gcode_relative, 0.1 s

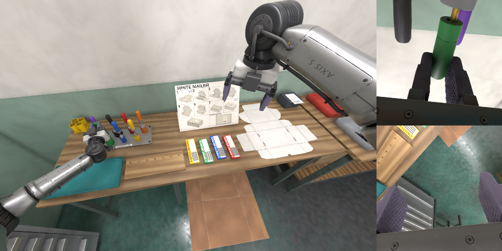R 582 19 491, 0 0 -100, 0 -100 0, 94. L 448 668 190, 66 75 0, -75 66 -1, 21. Camera 230 33 741, 59 27 -76, 42 -91 0

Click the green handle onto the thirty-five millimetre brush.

T2 G91 G1 X-0.4 Y-0.4 Z-4.7 A0.0 B0.0 C0.0 S10.9
